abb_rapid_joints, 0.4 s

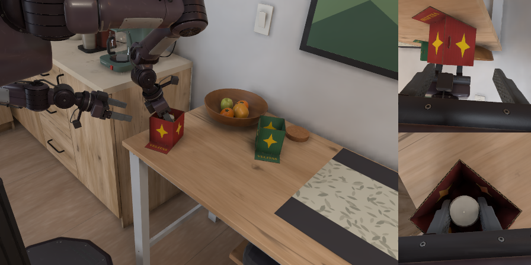R joints 88 29 -127 100 -59 -34 14, 487 -201 893, 37 -24 -90, -55 -84 0, 39. L joints -22 13 -47 109 16 -17 -6, 382 -86 937, 76 -52 -40, 56 83 0, 88. Torso joints 852. Base. Camera -316 -830 1515, 71 44 -55, 56 -82 7
T_ROB_R: MoveAbsJ [87.7,29.3,-126.9,99.6,-58.7,-33.6,13.7], vmax, fine, tool0;
T_ROB_R: g_MoveTo 39.1;
T_ROB_L: MoveAbsJ [-21.5,12.7,-47.2,109.1,16.1,-16.9,-6.2], vmax, fine, tool0;
T_ROB_L: g_MoveTo 88.2;
Set_torso [852.1];
Set_base [0.0,0.0,0.0];

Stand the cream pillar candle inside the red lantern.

T_ROB_R: MoveAbsJ [86.4,30.1,-125.1,99.0,-59.3,-34.3,12.5], vmax, fine, tool0;
T_ROB_R: g_MoveTo 54.1;
T_ROB_L: MoveAbsJ [-21.5,12.7,-47.2,109.2,16.1,-17.0,-6.2], vmax, fine, tool0;
Set_torso [851.2];
Set_base [-0.1,0.1,0.0];
